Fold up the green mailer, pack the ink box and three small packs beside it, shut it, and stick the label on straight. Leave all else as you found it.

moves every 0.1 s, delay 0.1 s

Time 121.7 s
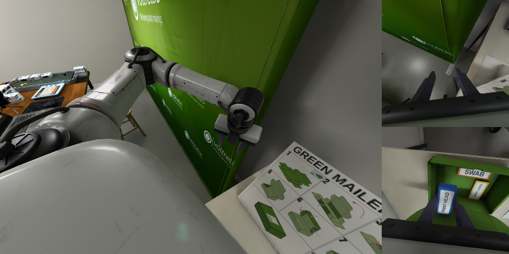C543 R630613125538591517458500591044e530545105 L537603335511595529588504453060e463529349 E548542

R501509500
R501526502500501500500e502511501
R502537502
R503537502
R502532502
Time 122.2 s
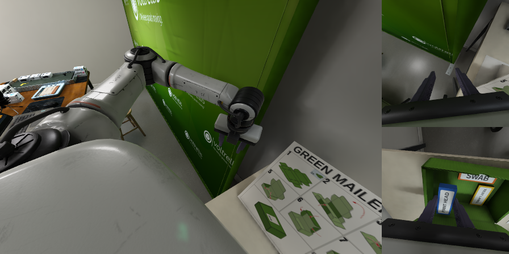C543 R630624125538591517459500591044e531549106 L537603335511595529588504453060e462529349 E548542

R502528501
R501523500
R500519500
R500512500
R500505500
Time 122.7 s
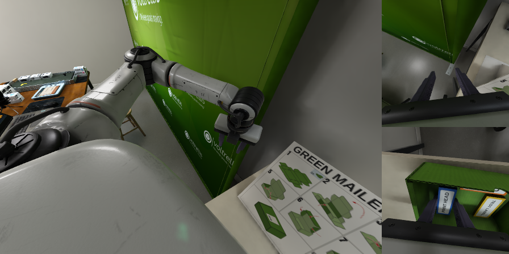C543 R631638126538591517459500591044e535553106 L537603335511595529588504453060e462529349 E548542

Re498505501
hold
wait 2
R500500500500500500510
R500500500500500500506
hold
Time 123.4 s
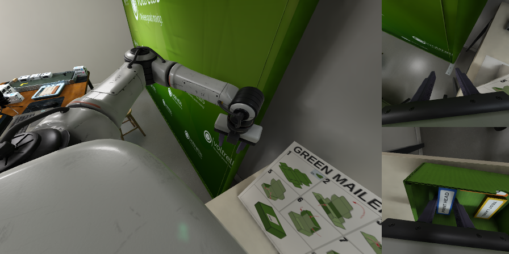C543 R631638126538591517459500591044e534554107 L537603335511595529588504453060e462529349 E548542

hold
hold
hold
R500494500
R500482500
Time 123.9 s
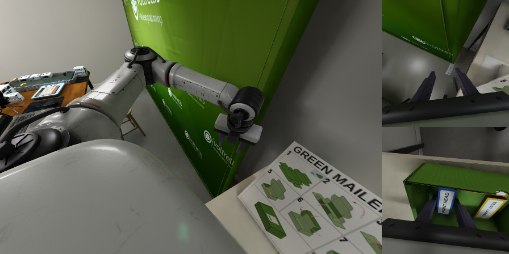C543 R631637126538591517459500591050e534554107 L537603335511595529588504453060e462529349 E548542

R500469500
R500459500
R500452500
R500449500e496489499
R500460501e496492499
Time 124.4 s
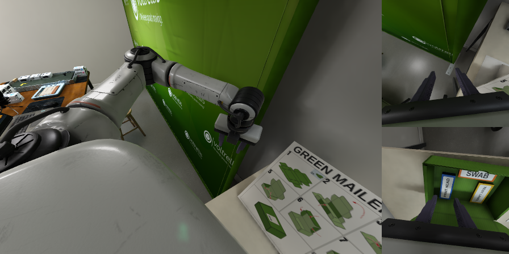C543 R631617126538591517459501591050e531547105 L537603335511595529588504453060e462529349 E548542

R500481501
hold
hold
hold
hold
R509475496500498499500
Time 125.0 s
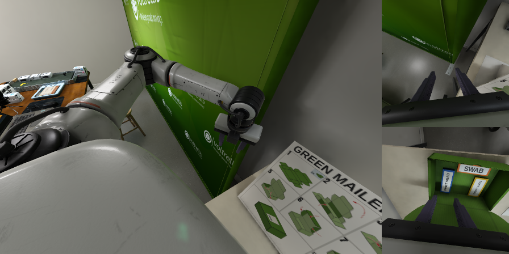C543 R631609126538591517459500591050e531545105 L537602335511595529588504453060e462529349 E548542

R516450493500497498500
R516442491499495498500e514488499
R514442489499494498500e518492500
R512442486499495500500
R511442485499496502500
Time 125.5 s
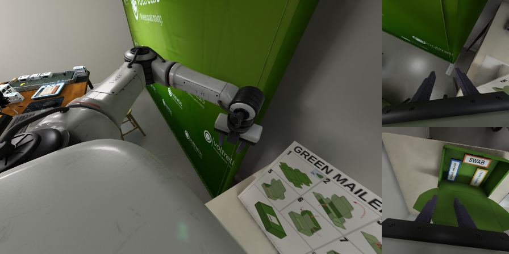C543 R638586122540590519452502588050e537540105 L536603335511595529588504453060e462529348 E548542

R513443485498497503500
R515444487498497503500
R517448490497496502500
R519452492497496501500
R515467495498497501500
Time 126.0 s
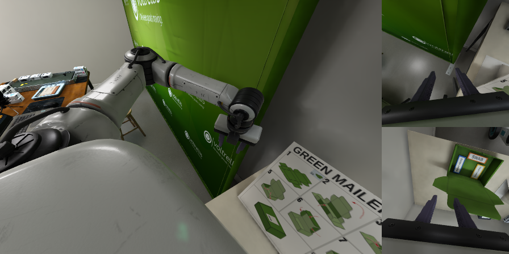C543 R645555115535592520446502584050e556529108 L537603335511595530588504453060e462529349 E548542

R507488498
R502498499
hold
hold
B500500505
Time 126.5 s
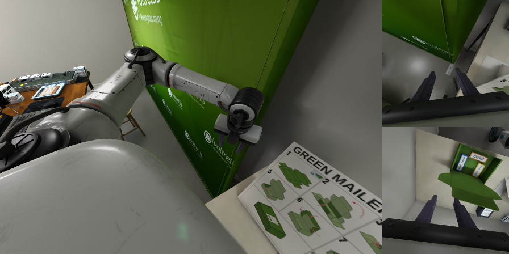C543 R649547114533592519444503582050e564525112 L537603335511595529588504453060e463529349 E548542

B500500518
B500500534
R501500502 L499500501 B500500548
R501500502500499500500 B500500559
L499500501 B500500565
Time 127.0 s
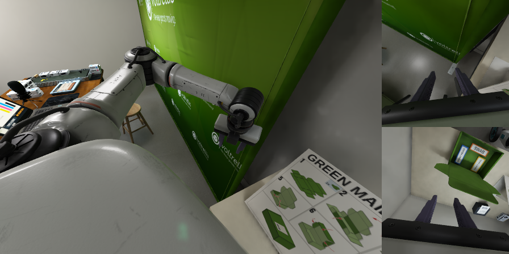C543 R649547114533592519444503582050e567525114 L536603335511595529588504453060e459529348 E548542

R500500501 B500500566
B500500563
B500500554
R500500499 L500500499 B500500541
B500500526
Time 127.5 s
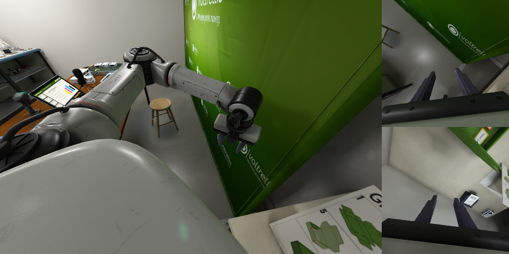C543 R649547115533592519443503582050e566525113 L536603335511595529588504453060e460529348 E548542

R499500498 L501500499
R499500497
R499500498
hold
R500500501500501500500
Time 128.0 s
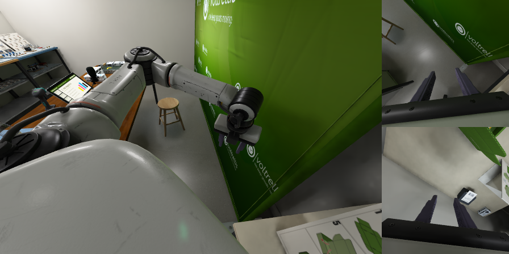C543 R649547114533592519443503582050e564525112 L536603335511595529588504453060e462529349 E548542

hold
R500500500500500500500
hold
hold
R504510523501491492540
R508520547503482485540
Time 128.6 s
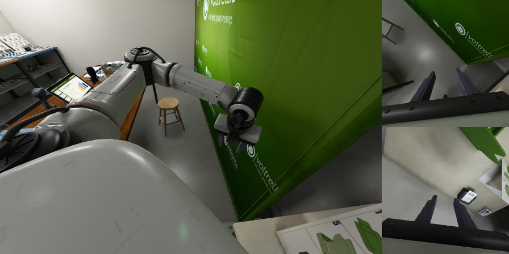C543 R649547114533592519444503582050e564525112 L536603335511595529588504453060e462529349 E548542

R508524557504478483540
R509524557503477482540
R509524557501476482540
R508523557500474483540
R508523557498473484525
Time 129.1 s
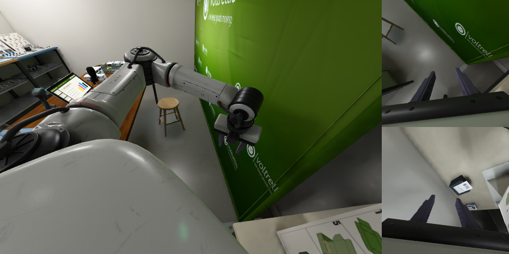C543 R654560146549577541418525551084e553540107 L536603335511595529588504453060e462529349 E548542

R508524556496473485500
R508524556495473485500
R508524556493473486500
R507525555491474487500
R506525555489475488500
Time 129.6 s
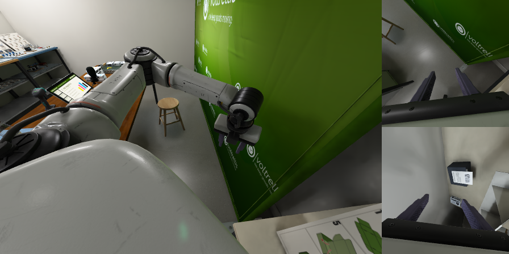C543 R658573176543569558414551503098e562543110 L536603335511595529588504453060e462529349 E548542

R506525554488475488500
R506526553487475489500
R506526552486477490500
R505525552485478491500
R505525552484478491500
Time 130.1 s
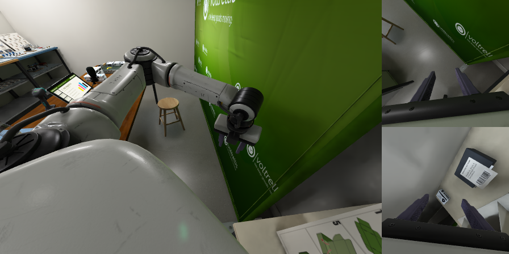C543 R661586203532575559434562457098e579539119 L536603335511595530588504453060e462529349 E548542

R505525551483479491500
R506525551483480490500
R506524551482480490500e536492552 Le500501500
R507524550481482491500
R508521550480483490500
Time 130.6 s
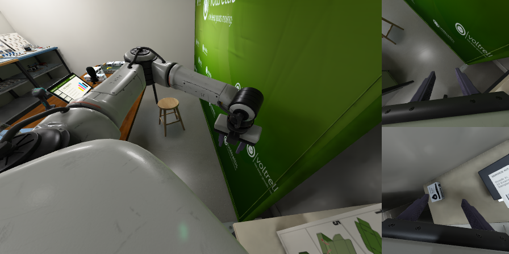C543 R663601232524587544470549419098e601536143 L536603335511595530588504453060e462529349 E548542

R507523550479484490500
R509522550478485489500
R510521549476486488500
R510518546477488488500e497502585
R506510529486493491500
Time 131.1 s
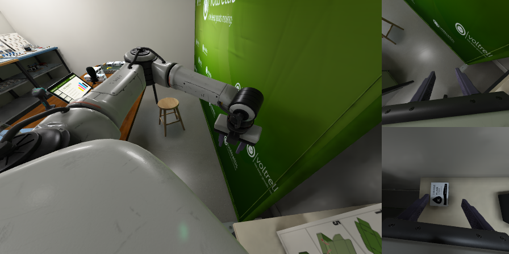C543 R668613259532594514505513401098e612535184 L536603335511595530588504453060e462529349 E548542

R503502509495498496500
hold
hold
hold
hold
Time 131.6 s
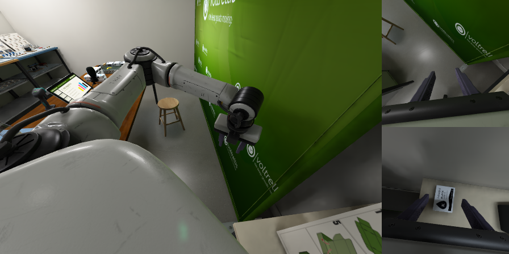C543 R670615266539592504511500401098e610535199 L536603335511595530588504453060e462529349 E548542

R503517500
R505533500500501500500
R506537500
R505531501
R502525500
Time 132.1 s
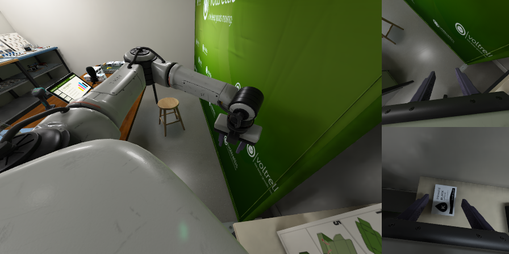C543 R671626266538592504511500401098e609542202 L536603335511595529588504453060e462529349 E548542

R500519501
R501510501
R500503500
hold
hold
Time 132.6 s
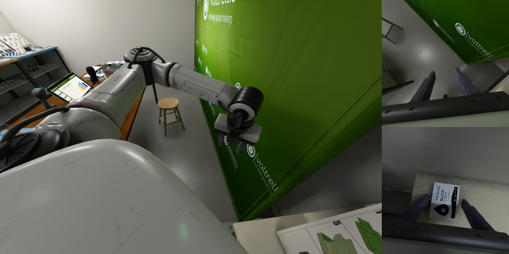C543 R672634267539592504511500401098e608547204 L536603335511595529588504453060e462529349 E548542

R501500500500500500466
hold
hold
hold
hold
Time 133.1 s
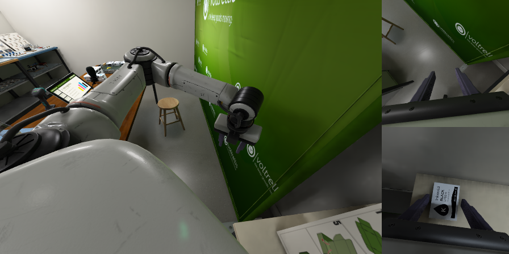C543 R672634267539592504511500401083e608547204 L536603335511595529588504453060e462529349 E548542

hold
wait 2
R500497499
R500483500e502488497
R500466501500500499500e504479494
R497456501499499498500e504473491
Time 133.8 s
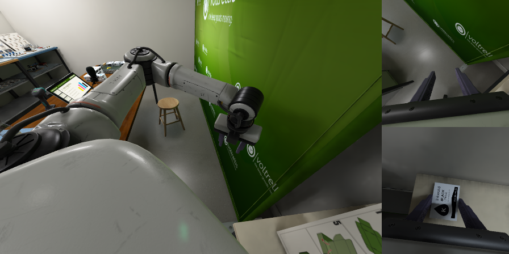C543 R672632267539592504511500401076e608545203 L536603335511595529588504453060e462529349 E548542

R493454502499498496500 L497499497
R488451504499497493500 L484493482500498501500
R483449506500495491500 L469488467500496501500
R480446505503494492500 L457488463499495502500
R479446504504494493500e499473476 L454491469497494503500e483493501
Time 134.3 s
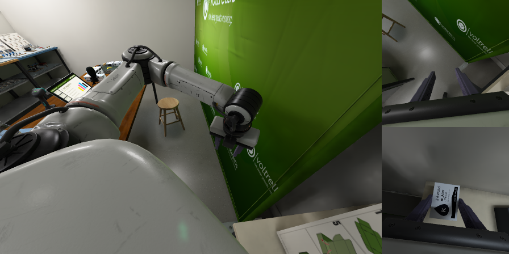C543 R667606268548587506516498401076e610530195 L529601327510595530589505455060e461528349 E548542

R480446503504495494500e497473479 L470495482
R479447502504495495500e496476480 L489499494
R479448500503495494500 L498500499499499501500
R479447498502496493500 L500500500
R477446498501497492500
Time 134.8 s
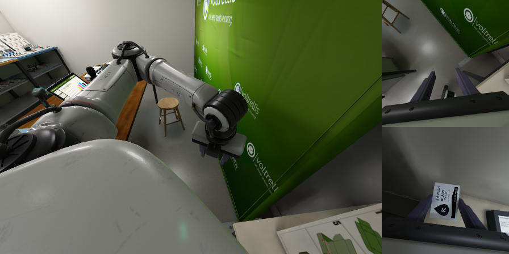C543 R655577269558580518526502403076e609517183 L517598319506596528592506460060e456526349 E548542

R476447498501498490500e492477494
R474449499500500489500e491476499
R473454499500501489500e490477503
R483472500500501493500
R495490500
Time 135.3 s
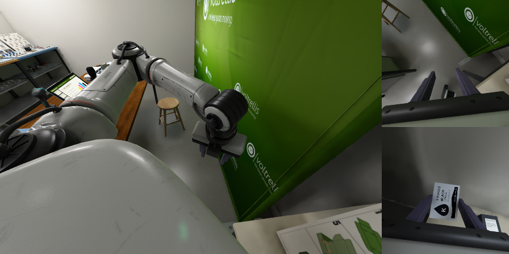C543 R642549268571567521529499404076e604505180 L517598319506596527592506461060e456526349 E548542

hold
hold
hold
B495500501
B485500503
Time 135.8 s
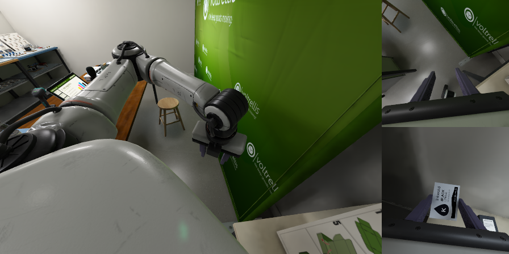C543 R641546268573566520528498404076e604504180 L517598319506596527592506461060e456526349 E548542

B474500506
B464500508
B455500510
R499499500 B447499511
B441499513
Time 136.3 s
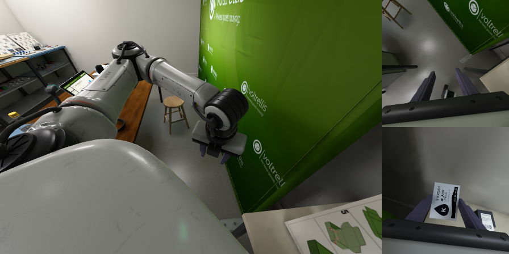C543 R641546268573566520528498404076e601504178 L517598319505596527592506461060e453526346 E548542

B437499514
B435499514
B434499514
B435499514
B438499514
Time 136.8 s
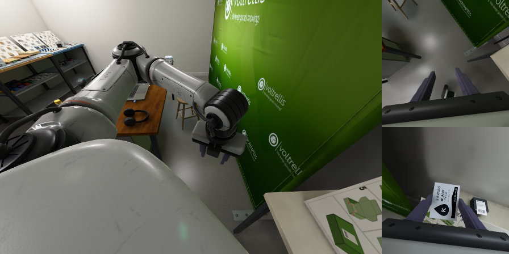C543 R641546268573566520528498404076e601504179 L517598319506596527592506461060e453526346 E548542

B442500513
B448500512
B456499510
B464499508
B474500506
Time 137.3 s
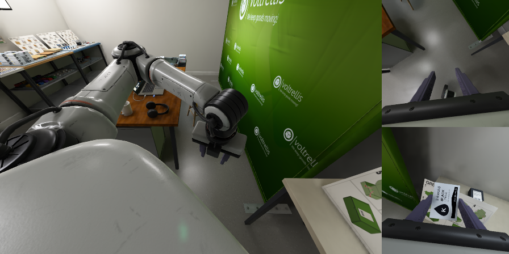C543 R641546268573565520528498404076e603504180 L517598319506596528592506461060e455526348 E548542

B484500503
hold
B500500495
B501500488
B500500479
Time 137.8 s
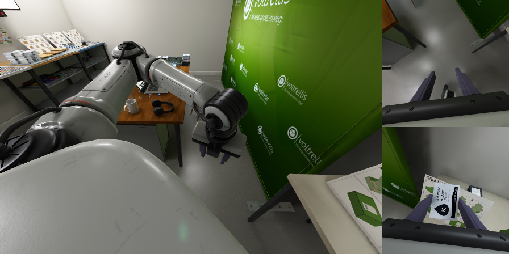C543 R641546268573566520528498404076e604504180 L517598319506596527592506461060e456526349 E548542

R499499498 B499500471
R500499498 B499500463
L501500500 B499500456
B500500450
L501500499500501500500 B500500443
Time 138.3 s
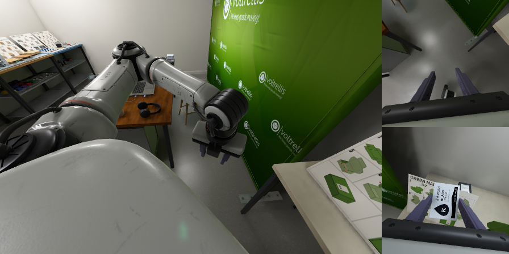C543 R641546268573566520528498404076e604504180 L517598319506596527592506461060e456526349 E548542

R500500499 B500500437
B500500432
B500500428
R500499500 B500500425
B500500422
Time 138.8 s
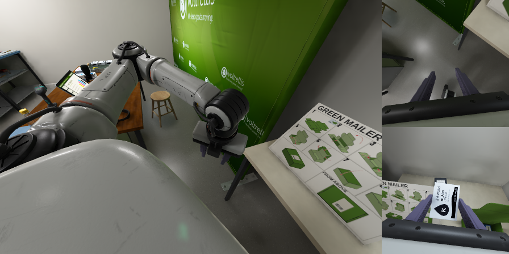C543 R641546268573566520528498404076e604504180 L517598319506596527591506460060e456526349 E548542

B500500420
B500500418
R500500499 B500500418
B500500419
B500500421
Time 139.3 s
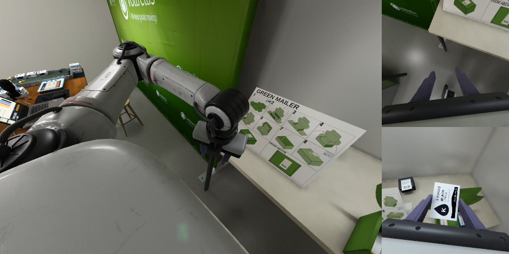C543 R641546267573566520528498404076e604504179 L517598319506596527591506460060e456526349 E548542

B500500423
B500500426
B500500430
B500500435
R499499501 B500500440
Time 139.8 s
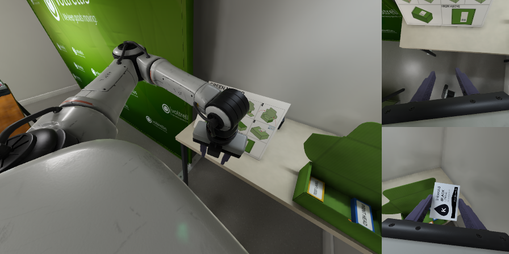C543 R641546267573566520528498404076e603504177 L517598319506596527591506460060e459526349 E548542

B500500446
B500500453
B500500460
L499500501 B500500468
R500500501 B500500475
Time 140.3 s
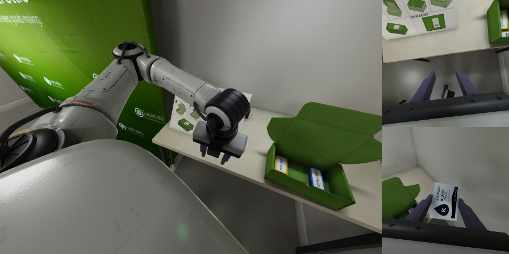C543 R641546268573566520528498404076e604504180 L517598319506596527591506460060e456526349 E548542

B500500483
R499499502 L499500500 B500500492
R499499501 B503500499
B512500503
B525500506
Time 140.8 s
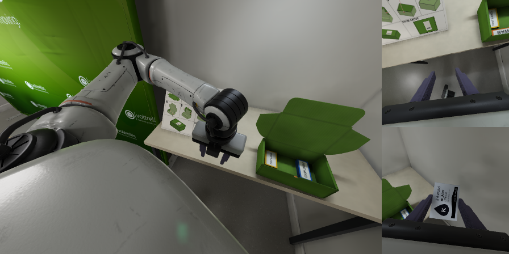C543 R641546268573566520528498404076e604504181 L517598319506596527591506460060e456526349 E548542

B537500508
B547501510
L501500501500499500500 B555501511
B560501513
B563500514
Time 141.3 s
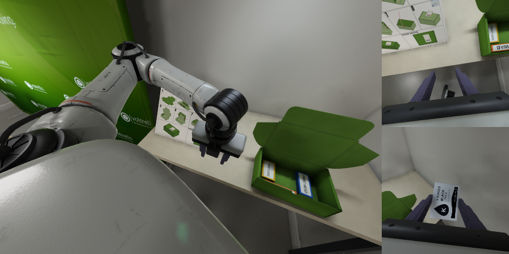C543 R641546268573566520528498404076e607504183 L517598319506596528592506461060e458526351 E548542

L500501500 B563500514
B561501513
B556501512
B549501510
B539500509
